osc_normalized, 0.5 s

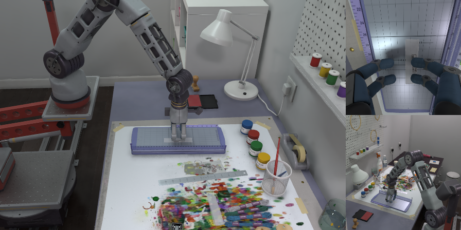R 779 -274 24, 0 2 -100, -4 -100 -2, 30, tips 18 -24 131, 18 22 131, -18 22 131, -18 -23 131. Base. Camera 677 -1245 853, 7 80 -60, 100 -7 2

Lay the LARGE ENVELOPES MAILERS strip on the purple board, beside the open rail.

[0.007, 0.241, 0.044, 0.052, 0.001, 0.010, -0.08, 0.000, -0.094, 0.092, 0.000, 0.114, 0.097, 0.000, 0.114, 0.098, 0.000, -0.088, 0.090, 0.000, 0.000, 0.000]
